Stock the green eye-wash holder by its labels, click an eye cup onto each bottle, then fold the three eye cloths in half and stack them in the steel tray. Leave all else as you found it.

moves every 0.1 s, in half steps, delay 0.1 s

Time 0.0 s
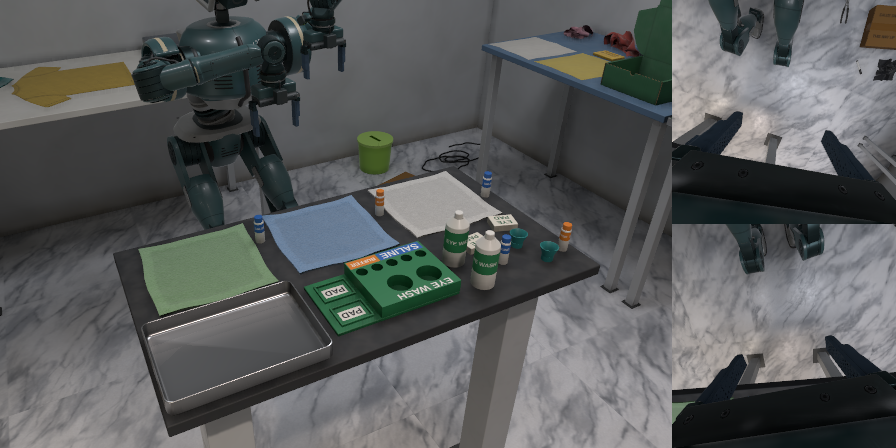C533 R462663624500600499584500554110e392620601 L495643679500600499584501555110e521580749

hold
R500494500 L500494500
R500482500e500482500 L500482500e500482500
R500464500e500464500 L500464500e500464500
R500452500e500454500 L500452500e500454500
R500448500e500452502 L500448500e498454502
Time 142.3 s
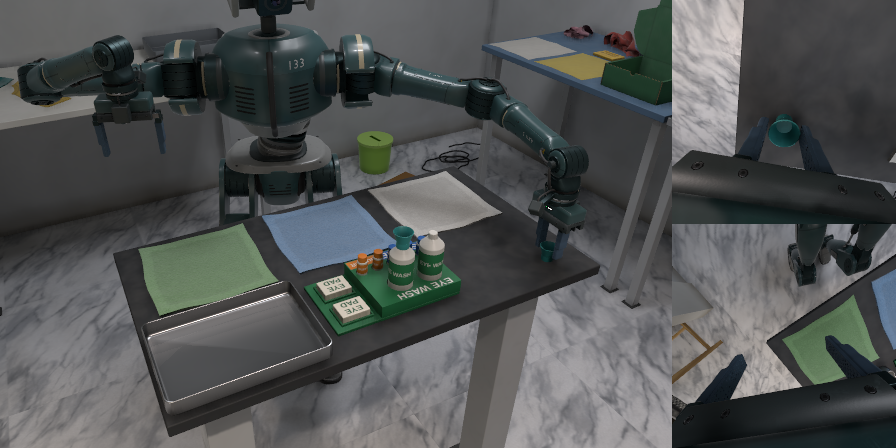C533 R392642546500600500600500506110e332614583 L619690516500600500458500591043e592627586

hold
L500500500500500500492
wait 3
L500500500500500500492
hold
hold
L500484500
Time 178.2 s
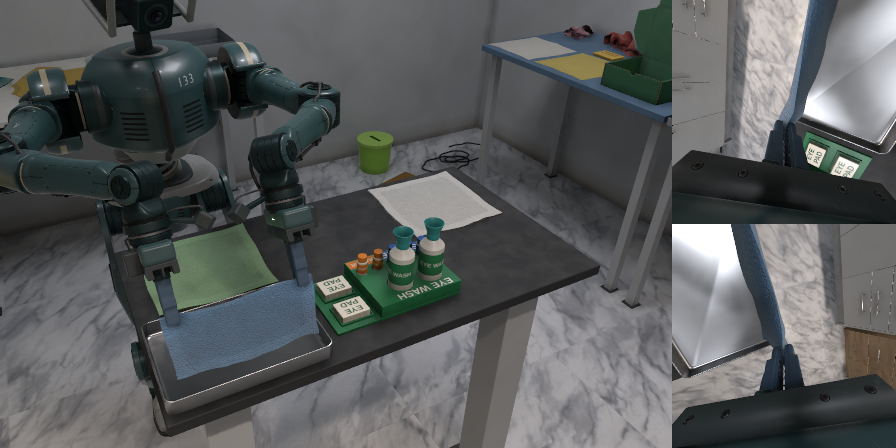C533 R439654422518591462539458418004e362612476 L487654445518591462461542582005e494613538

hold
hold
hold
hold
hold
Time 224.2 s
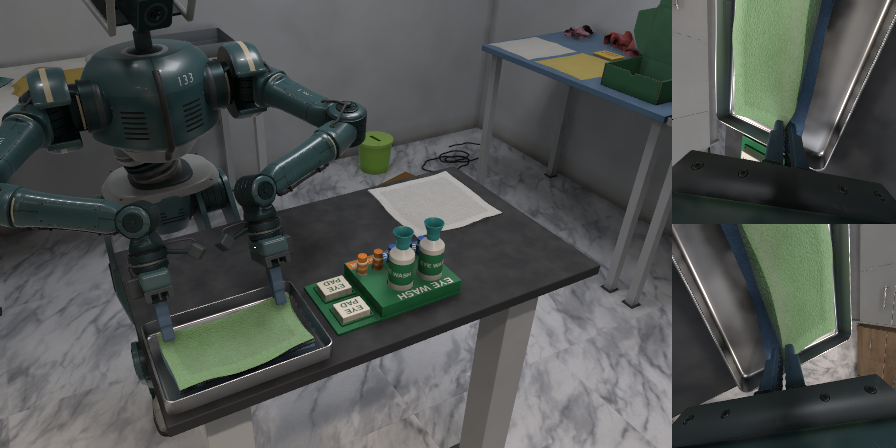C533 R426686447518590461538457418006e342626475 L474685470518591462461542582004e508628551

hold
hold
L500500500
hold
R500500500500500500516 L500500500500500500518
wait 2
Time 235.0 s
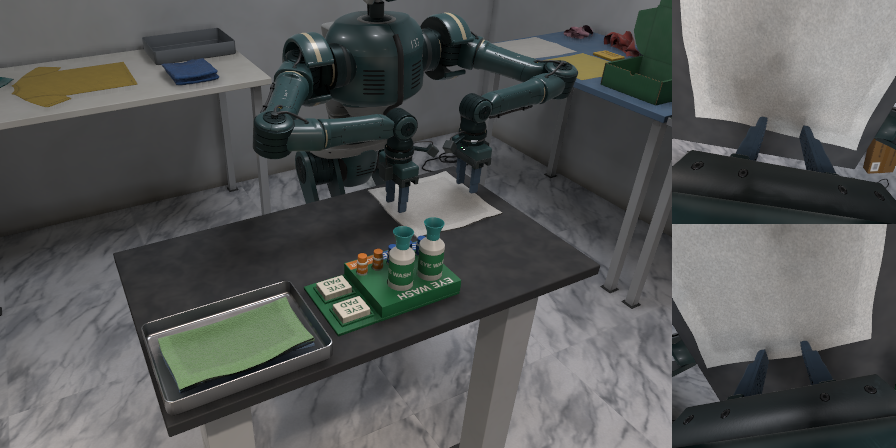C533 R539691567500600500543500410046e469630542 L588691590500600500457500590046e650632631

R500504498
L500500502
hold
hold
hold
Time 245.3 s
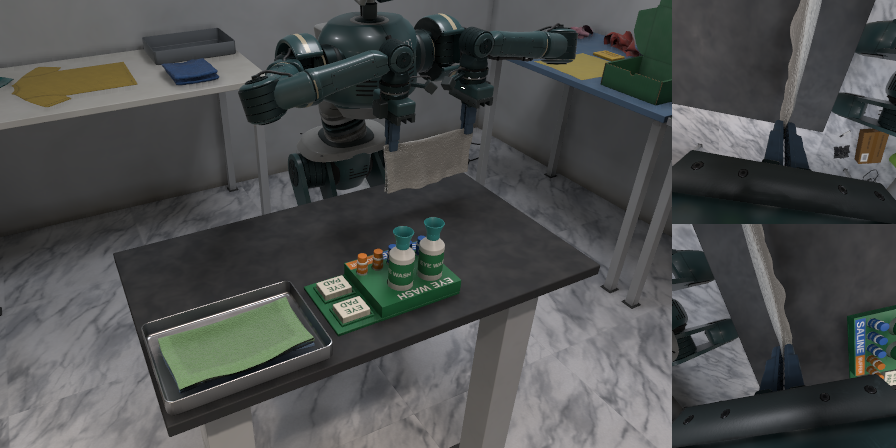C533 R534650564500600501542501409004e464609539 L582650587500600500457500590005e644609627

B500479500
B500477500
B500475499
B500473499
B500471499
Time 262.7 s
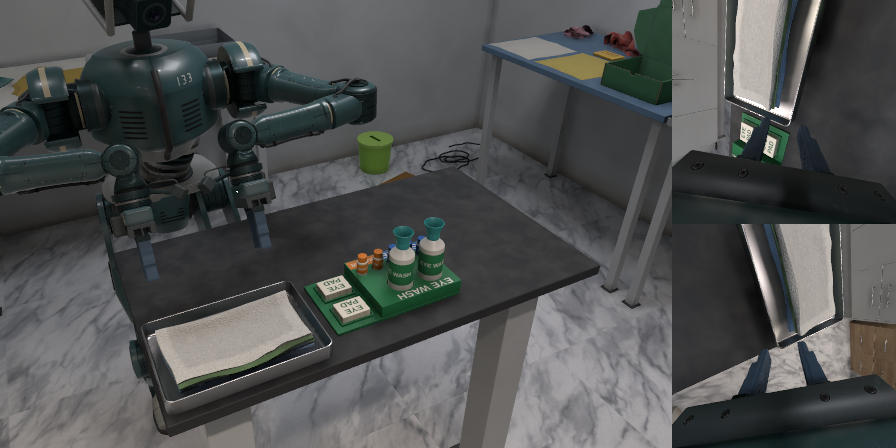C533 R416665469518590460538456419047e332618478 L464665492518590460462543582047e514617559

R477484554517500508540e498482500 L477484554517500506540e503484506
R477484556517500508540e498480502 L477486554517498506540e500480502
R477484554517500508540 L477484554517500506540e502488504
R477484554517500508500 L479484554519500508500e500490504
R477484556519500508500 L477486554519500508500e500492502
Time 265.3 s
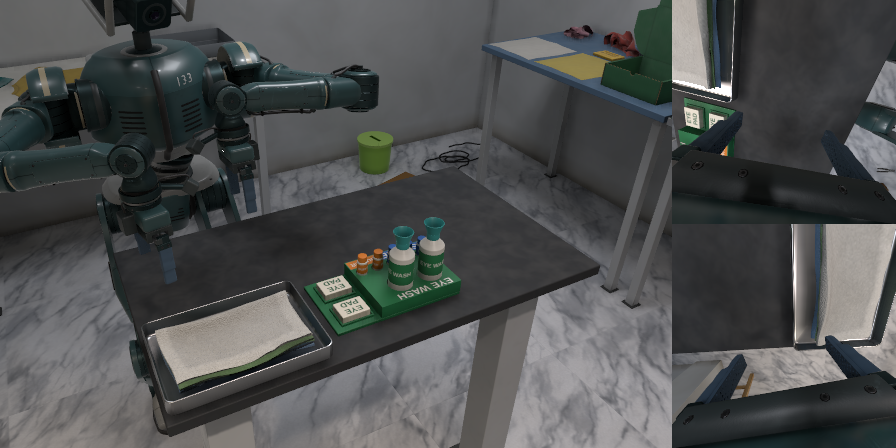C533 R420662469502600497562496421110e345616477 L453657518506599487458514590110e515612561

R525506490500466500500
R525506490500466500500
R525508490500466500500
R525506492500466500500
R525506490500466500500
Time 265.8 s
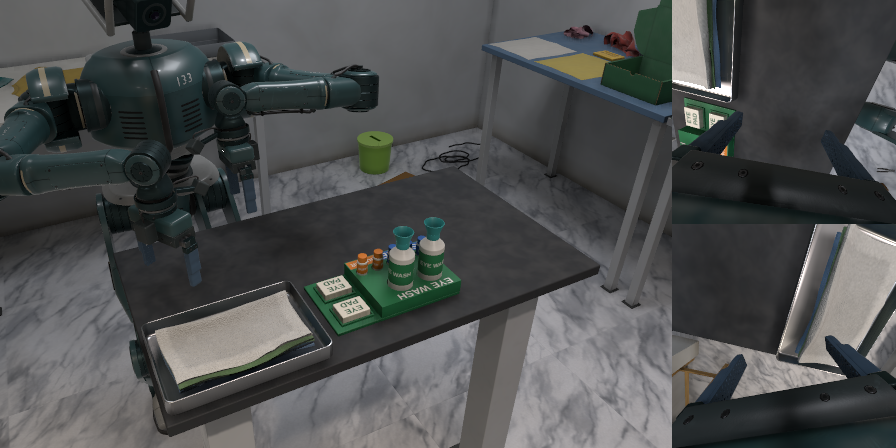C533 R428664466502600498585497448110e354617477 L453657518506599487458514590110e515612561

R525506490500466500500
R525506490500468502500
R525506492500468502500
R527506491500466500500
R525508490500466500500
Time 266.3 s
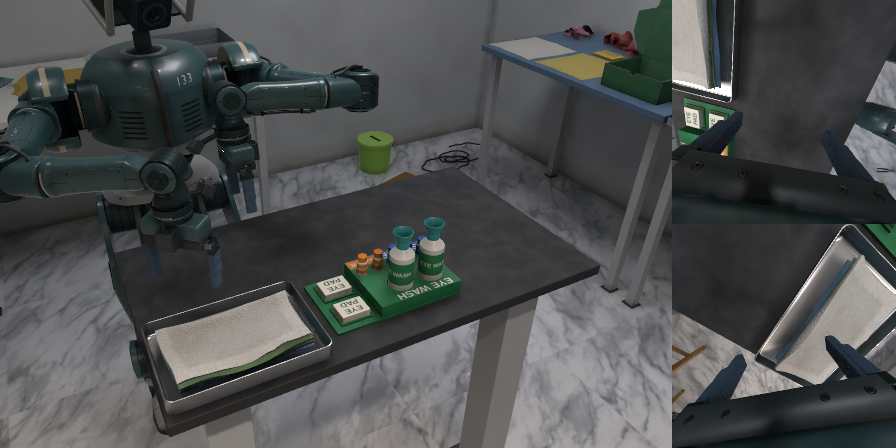C533 R434666463501600499597498474110e360618478 L453657518506599487458514590110e515612561

R525508490498466500500
R525506490498466500500
R525506490500466500500
R525506490500466500500
R525508490500466500500
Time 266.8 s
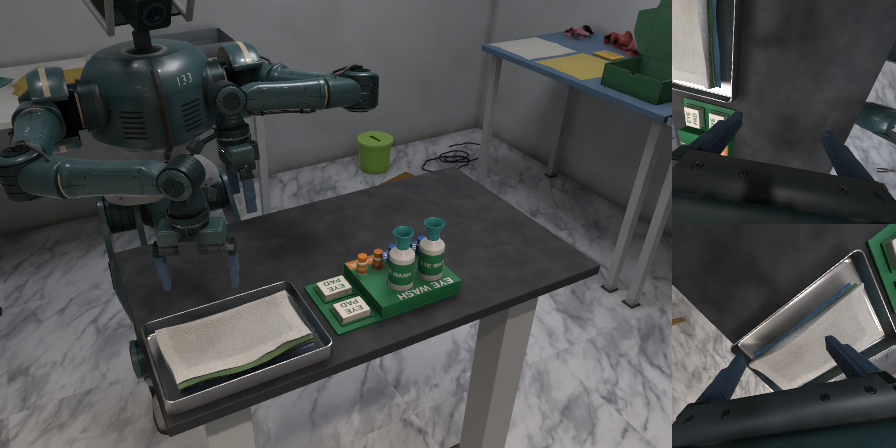C533 R441667460501600499600499506110e368618480 L453657519506599487458514590110e515612561

R525508490500466500500
R525510490500468502500
R523518492500472502500
R522528494500476500500
R516536496500486498500
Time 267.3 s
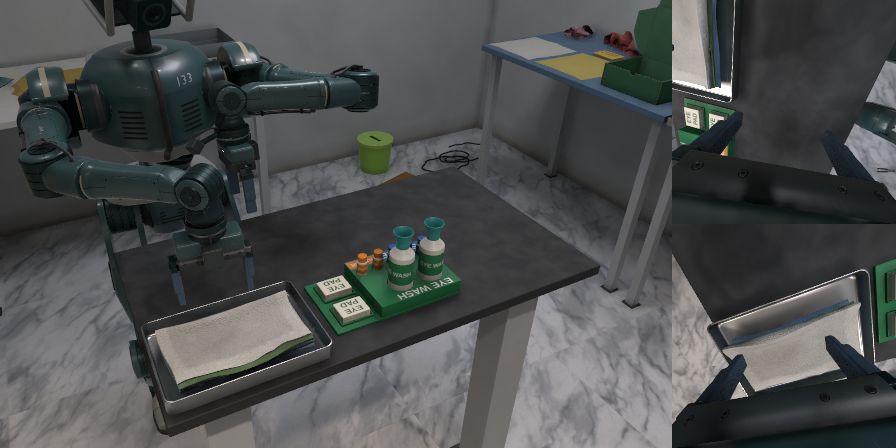C533 R448670458500600500593500536110e378619483 L453657519506599487458514590110e515612561

R508536499
R502522498
hold
hold
hold
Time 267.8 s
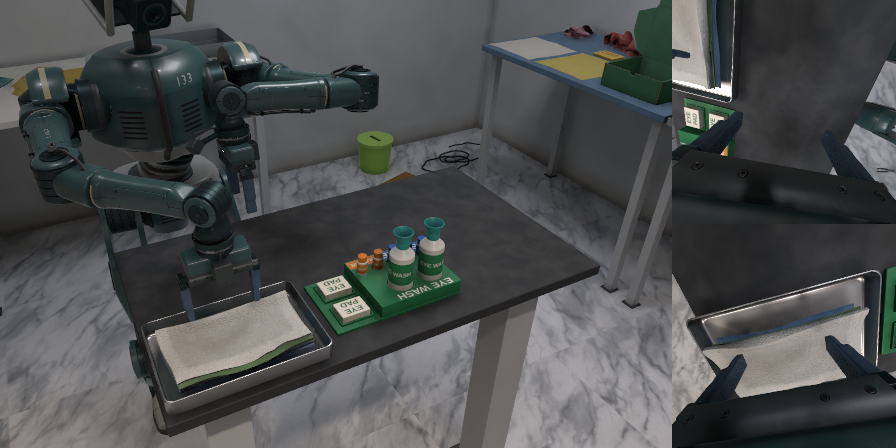C533 R450677457500600500591500542110e380622485 L453657518506599487458514590110e515612561

R500502500
R500506500
R500510502
R500510502
R500510502
R498510500
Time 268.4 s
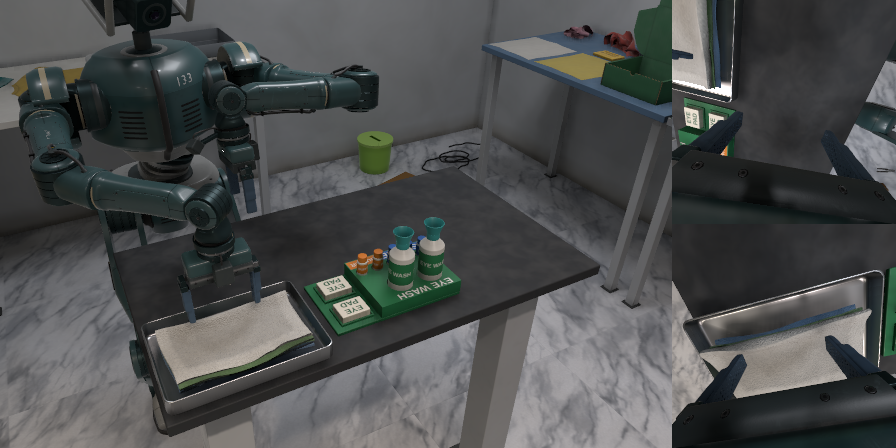C533 R450679457500600500591500542110e380623485 L453657518506599487458514590110e515612561

R498512500
R498512502
R500510502
R500510502
R500510502
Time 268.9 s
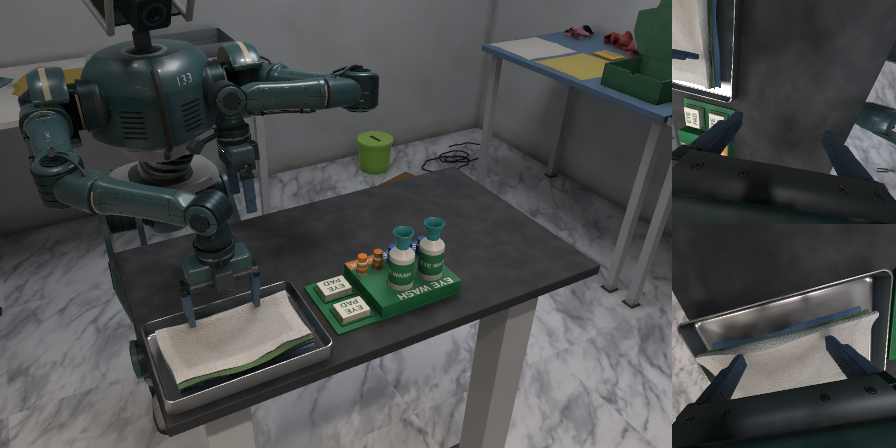C533 R450682458500600500591500542110e380625484 L453657518506599487458514590110e515612561

R500510502
R500510502
R498510502
R498510500
R498510500
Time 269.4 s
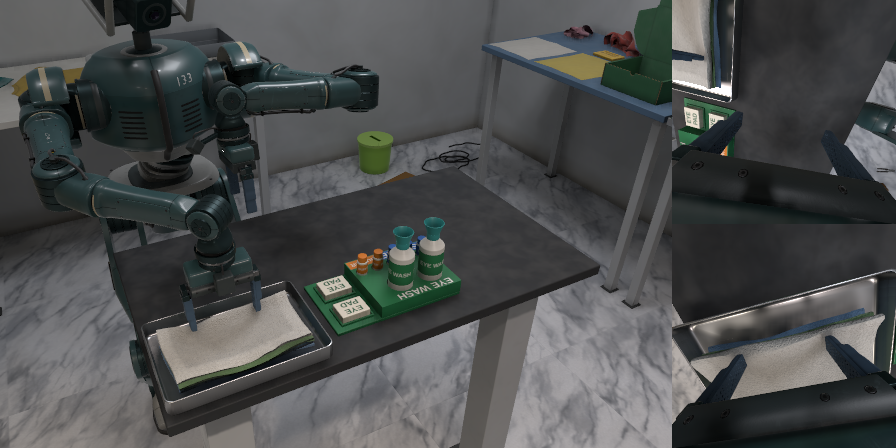C533 R450684458500600500591500542110e379626484 L453657518506599487458514590110e515612561

R500512502
R500512502
R500512502
R498510500
R498512500
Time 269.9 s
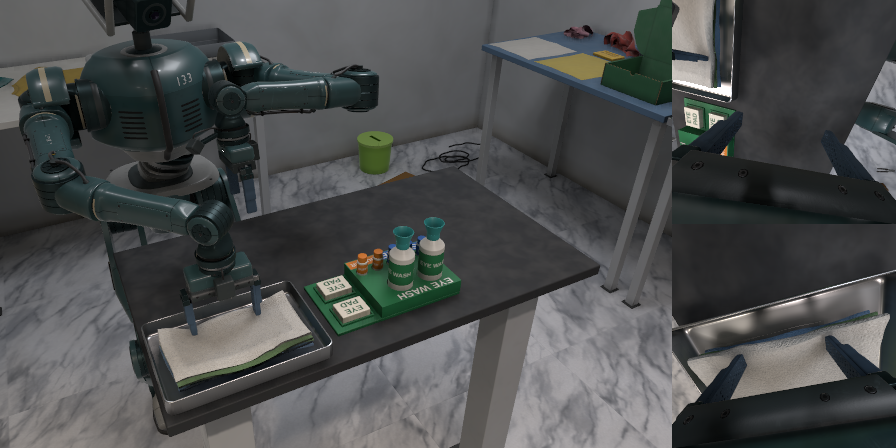C533 R450687459500600500591500542110e379627484 L453657519506599487458514590110e515612561

R500512500
R500496500
R500494498
hold
hold
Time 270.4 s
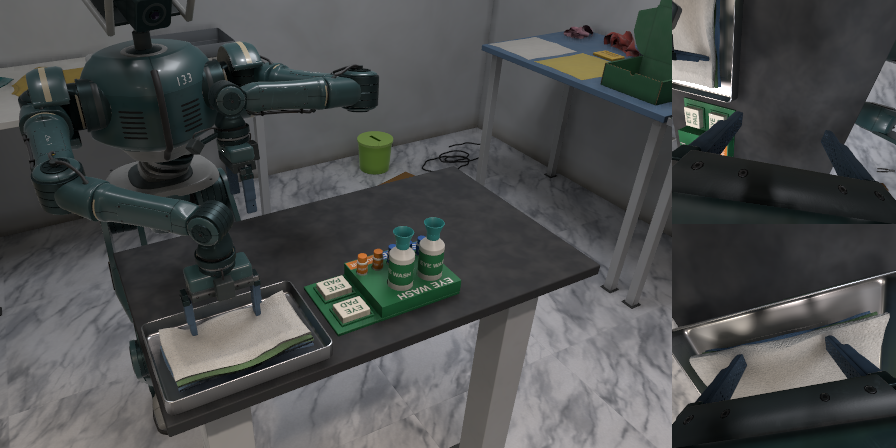C533 R450687459500600500591500542110e379627484 L453657519506599487458514590110e515612561

hold
hold
R500488500
R500474500
R500456500
R498444500
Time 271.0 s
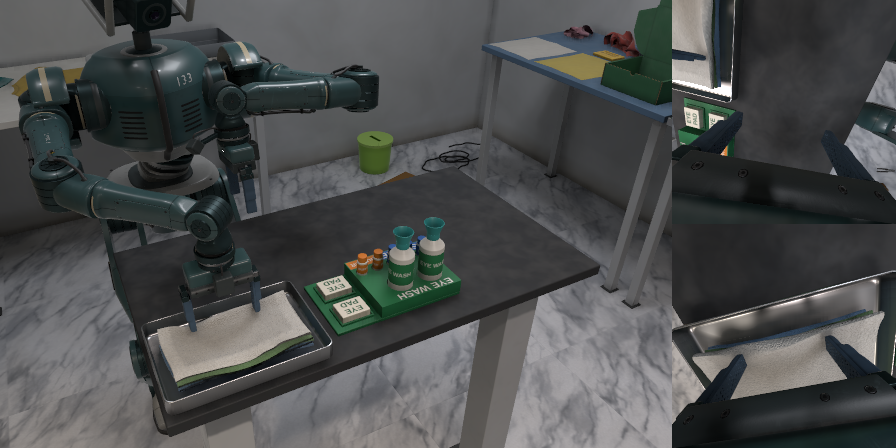C533 R450684459500600500591500542110e379626484 L453657518506599487458514590110e515612561

R496438500
R490442503
R474452504
R459464508500500502500
R449472509
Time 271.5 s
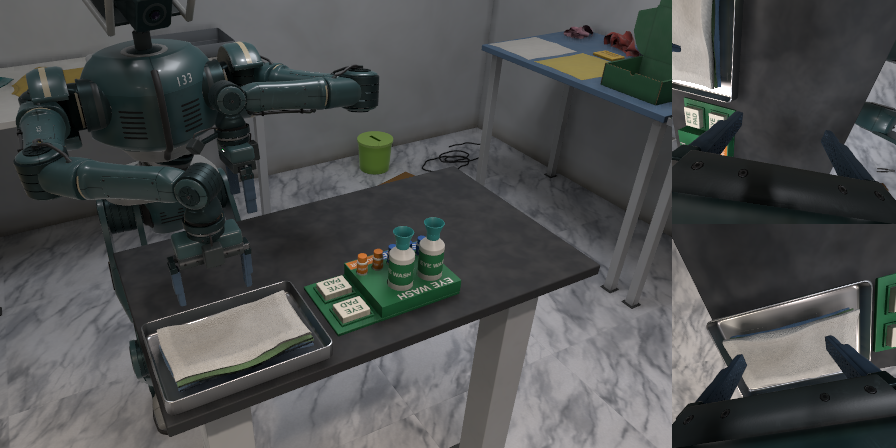C533 R446669459500600500591500542110e375619482 L453657519506599487458514590110e515612561

R445476509
R443478510
R445480511
R445480511
R445480511
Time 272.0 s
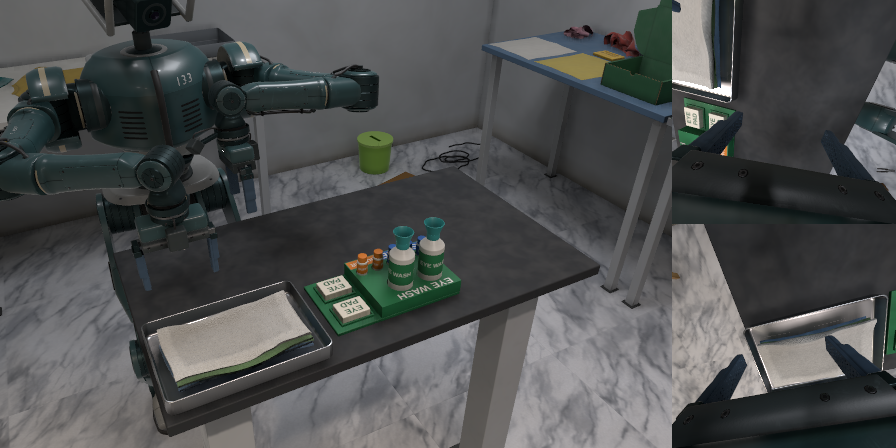C533 R431663462500600500591500542110e359616478 L453657518506599487458514590110e515612561

R443480510
R445480511
R447482517
R448484525
R453488535
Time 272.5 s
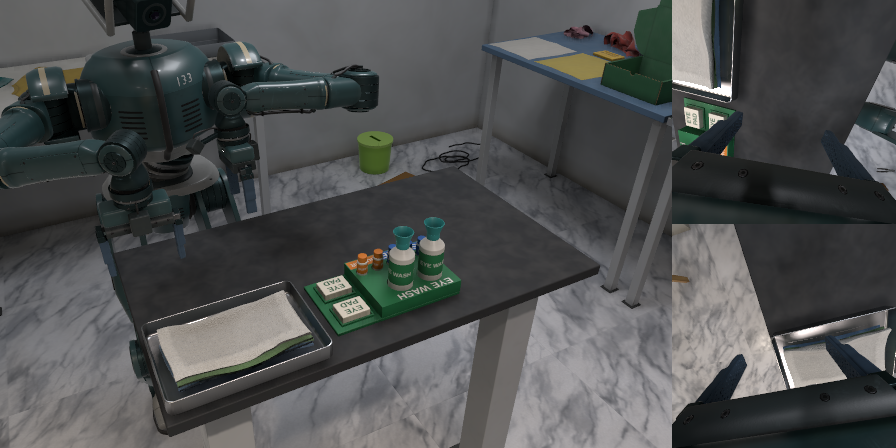C533 R416658466500600500591500542110e344615477 L453657518506599487458514590110e515612561

R458492542
R460496544
R458496544
R460494544
R462494544
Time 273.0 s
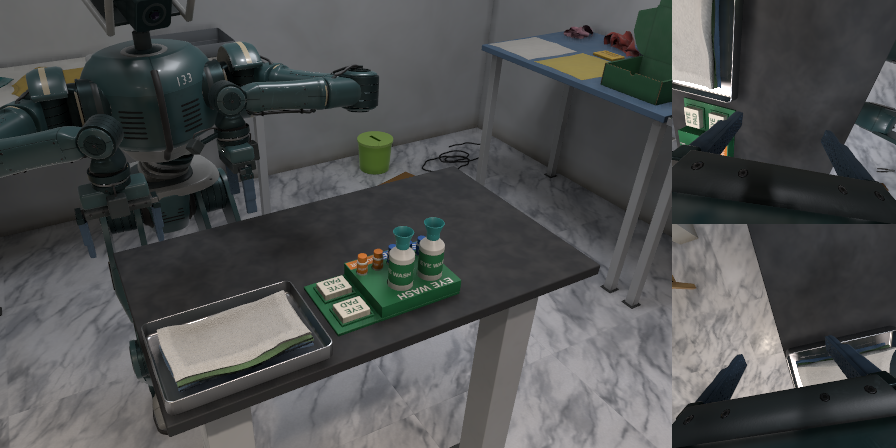C533 R404656477500600500591500542110e331615478 L453657518506599487458514590110e515612561

R467496535
R476498524
R489498513
R496498504500500500500
hold
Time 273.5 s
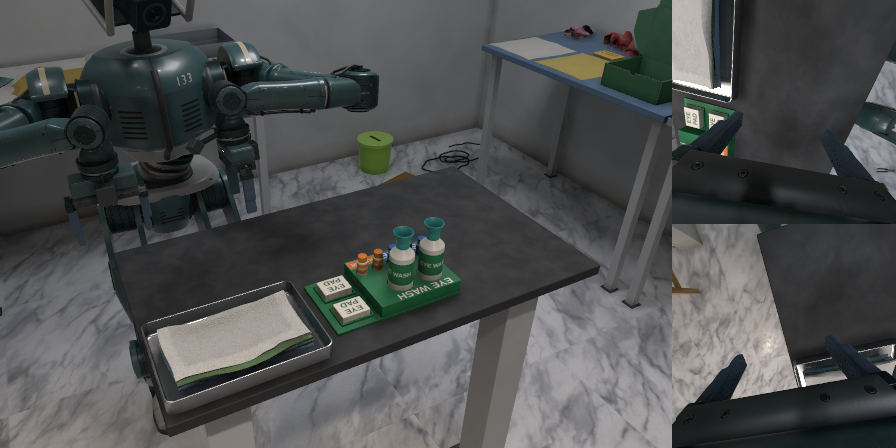C533 R398655485500600500591500541110e324615480 L453657518506599487458514590110e515612561

hold
hold
hold
hold
hold
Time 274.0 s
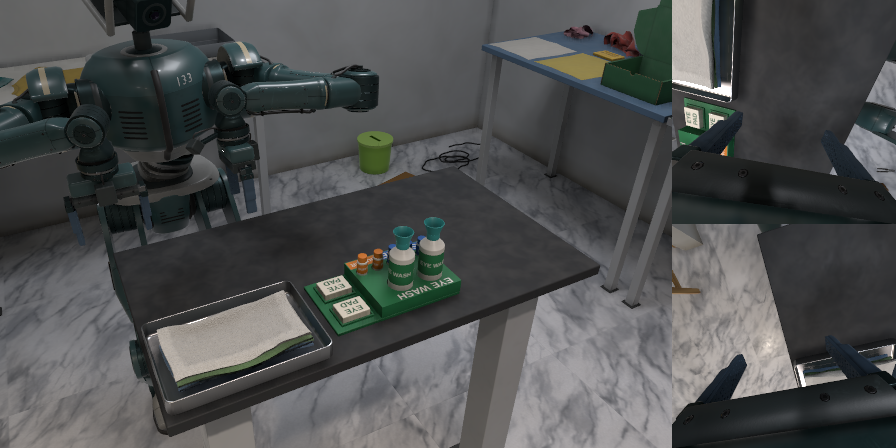C533 R398655484500600500591500542110e324615480 L453657518506599487458514590110e515612561

hold
hold
hold
hold
hold
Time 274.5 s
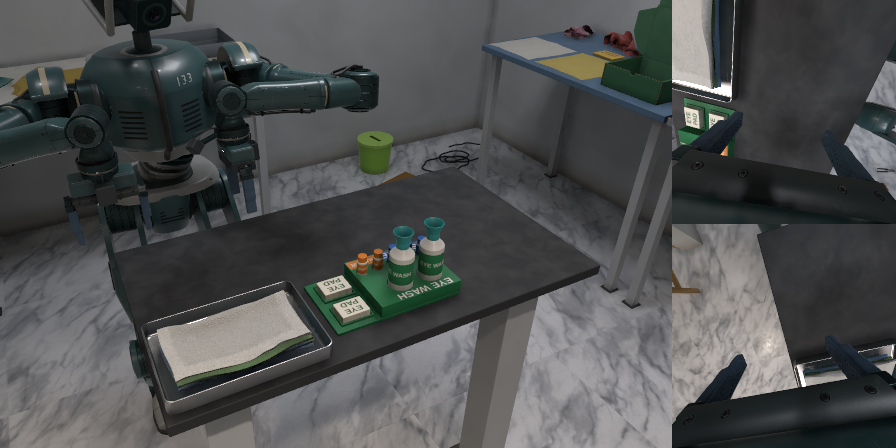C533 R398655484500600500591500542110e324615480 L453657518506599487458514590110e515612561

done
